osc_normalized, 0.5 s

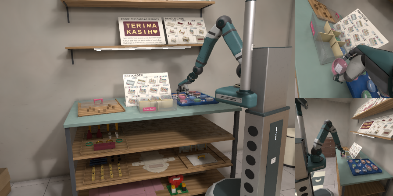R 504 155 119, 3 4 -100, 96 27 4, 40, tips 15 9 125, 15 83 126, 7 44 65. Base. Camera -766 1222 466, 84 -49 -22, -51 -86 -3

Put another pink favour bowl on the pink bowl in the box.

[0.466, 0.496, 0.162, 0.004, -0.007, 0.155, 0.48, 0.000, 0.000, 0.000, 0.000, 0.000, 0.000, 0.000, 0.000, 0.000, 0.000, 0.000, 0.000]
